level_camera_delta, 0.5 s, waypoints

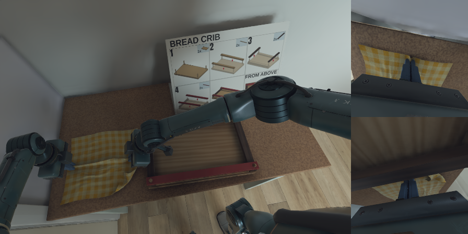R -175 620 177, -48 87 -7, 13 0 -99, 2. L -390 624 149, -2 100 0, -13 0 99, 2. Base. Camera 639, -3 88 48, 100 3 0

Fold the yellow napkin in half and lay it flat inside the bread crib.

R500485500500500500498 L499485500500500500498
